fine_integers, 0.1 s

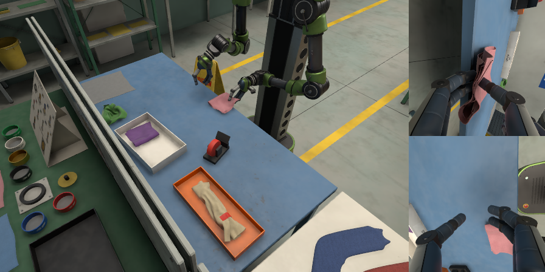R 432 -129 104, 27 -3 -96, -96 10 -27, 39, tips 0 -29 145, 12 28 146, -12 28 146. L 335 22 21, 86 0 -51, 51 0 86, 0, tips 0 9 144, 12 -9 146, -12 -8 145. Base. Camera 1140 888 944, -40 -57 -72, -80 60 -3
43237,-12943,10366,-19712,21801,-3036,3934,0,-2867,14542,1151,2761,14632,-1152,2793,14642,33544,2173,2085,15883,15904,9085,25,0,914,14368,1151,-856,14553,-1152,-786,14488,0,0,0

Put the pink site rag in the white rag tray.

43223,-12920,10365,-19713,21800,-3041,3923,0,-2859,14543,1152,2772,14626,-1151,2758,14635,34088,2312,5669,15993,15973,9051,37,0,-373,13781,1151,163,14111,-1151,92,14119,9,-1,0
